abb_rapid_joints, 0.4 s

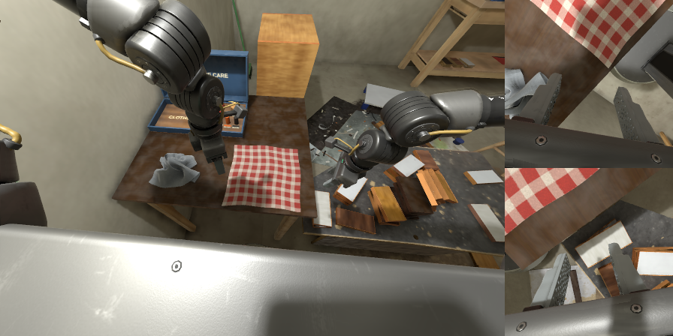R joints 102 42 -115 134 -64 -13 -69, 414 -234 82, 14 14 -98, 92 -39 7, 45. L joints 127 15 -119 133 -53 15 139, 378 126 194, 0 0 -100, -91 -42 0, 61. Torso joints 705. Head 5 58. Camera 119 5 586, 53 5 -85, 9 -100 0
T_ROB_R: MoveAbsJ [101.6,42.3,-114.8,134.2,-63.6,-13.2,-69.5], vmax, fine, tool0;
T_ROB_R: g_MoveTo 45.0;
T_ROB_L: MoveAbsJ [127.3,14.9,-118.7,133.1,-53.1,15.2,139.0], vmax, fine, tool0;
T_ROB_L: g_MoveTo 61.0;
Set_torso [704.5];
Set_head [4.9,58.1];

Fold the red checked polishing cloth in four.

T_ROB_R: MoveAbsJ [99.6,25.8,-115.9,136.2,-65.8,-13.3,-64.4], vmax, fine, tool0;
T_ROB_L: MoveAbsJ [115.1,9.3,-123.0,134.5,-52.9,-0.2,127.6], vmax, fine, tool0;
T_ROB_L: g_MoveTo 49.0;
